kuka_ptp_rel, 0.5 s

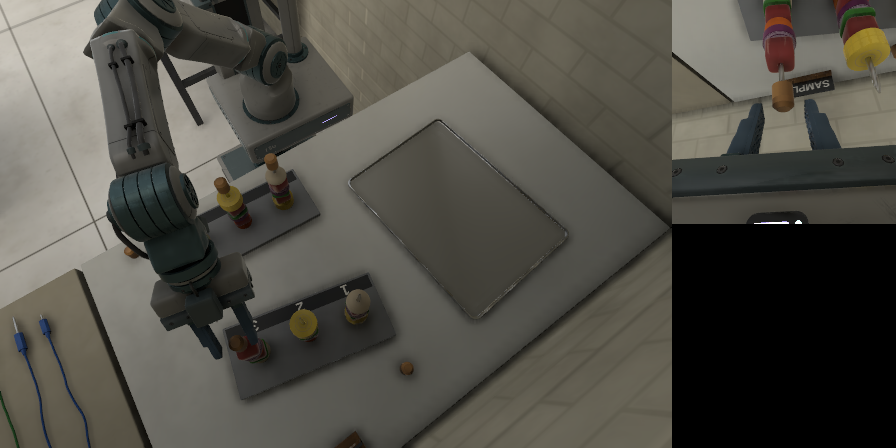R joints 62 40 60 66 -33 54 -1, 683 -314 190, 60 -9 -80, 16 99 0, 40. Torso joints 352. Base. Camera 804 -213 712, -35 20 -92, 51 86 -1

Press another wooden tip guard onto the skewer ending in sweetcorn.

PTP_REL {A1 17.29, A2 -6.26, A3 7.72, A4 10.65, A5 5.77, A6 -1.27, A7 -5.07}
GRIP(36.0)
